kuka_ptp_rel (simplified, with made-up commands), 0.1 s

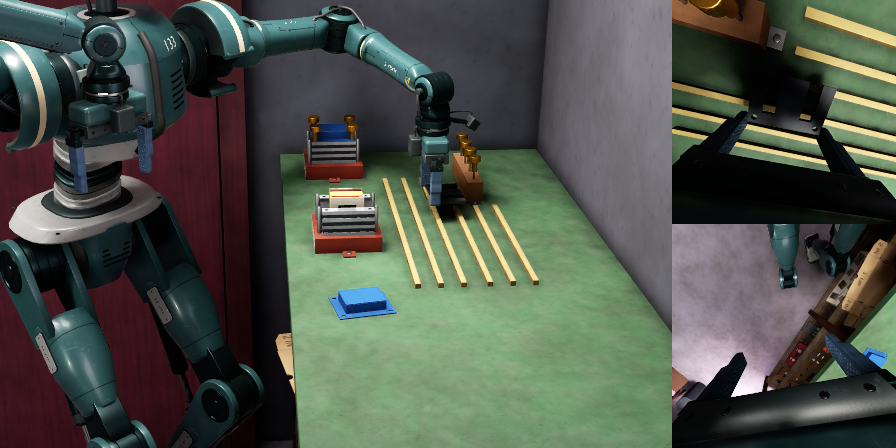R joints -20 133 42 134 -50 73 -119, 290 -198 1052, 0 0 -100, 0 100 0, 110. L joints 59 87 -71 99 -93 78 60, 373 497 849, 0 0 -100, 74 -67 0, 96. Torso joints 358. Base. Camera 1574 -1100 1623, -62 68 -39, 74 67 0

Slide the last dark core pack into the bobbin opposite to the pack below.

R: PTP_REL {A1 -0.14, A2 0.09, A3 -0.01, A4 -0.13, A5 -0.01, A6 -0.03, A7 -0.07}
L: PTP_REL {A1 0.00, A2 -0.13, A3 0.00, A4 -0.16, A5 -0.02, A6 0.05, A7 -0.04}
L: GRIP(82.5)
SET_base({forward -6.4, left -3.2, turn_left 0.53})
